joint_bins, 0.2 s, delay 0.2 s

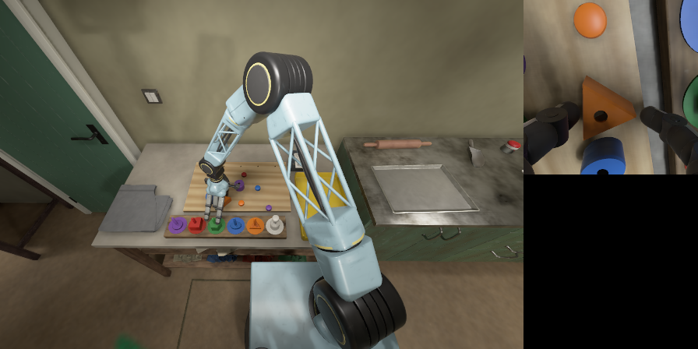R joints -22 49 22 107 -31 31 -101, 540 401 57, -4 0 -100, -97 26 4, 62, tips 0 -44 176, 30 128 154, 0 41 178, -30 122 159. Torso joints 630. Base. Camera 15 203 925, 62 0 -78, 0 -100 0

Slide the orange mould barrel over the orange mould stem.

127 128 127 128 128 129 129 62 128 132 127 128 125 131 128 121 126 128 125 131 128 128 128 128
